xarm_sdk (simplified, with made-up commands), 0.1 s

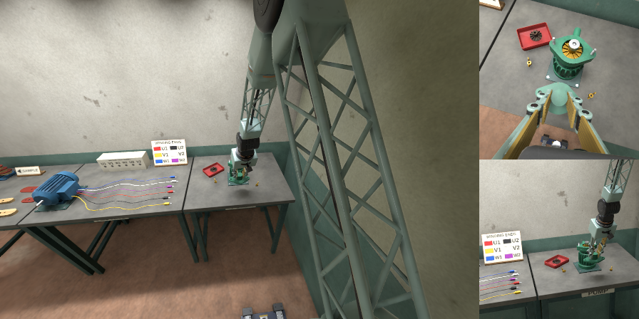R 800 119 154, 39 6 -92, 14 -99 0, 37. Camera 67 200 803, 81 -9 -58, -11 -99 0
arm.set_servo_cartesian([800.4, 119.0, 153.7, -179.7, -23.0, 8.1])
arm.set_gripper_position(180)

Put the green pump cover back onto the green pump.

arm.set_servo_cartesian([802.7, 118.8, 169.3, -179.6, -23.3, 8.0])
arm.set_gripper_position(138)
